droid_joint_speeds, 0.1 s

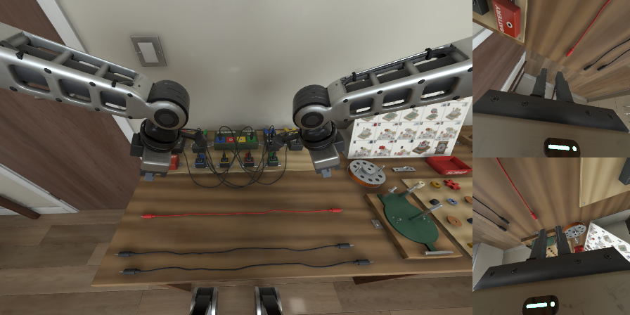R joints 116 34 -126 117 91 -91 -10, 384 -237 137, 3 -49 -87, 100 -6 7, 18. L joints 117 31 -122 120 96 -94 5, 360 213 156, 2 51 -86, -97 -20 -14, 18. Torso joints 412. Base. Head 0 47. Camera 120 0 465, 68 0 -73, 0 -100 0

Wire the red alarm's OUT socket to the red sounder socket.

[-0.31, -0.42, -0.29, 0.57, -0.15, -0.25, 0.85, 0.83, -0.35, -0.42, -0.39, 0.55, -0.23, -0.15, 0.61, 0.83, -0.005, 0.000, 0.000, 0.00, 0.00, 0.00]
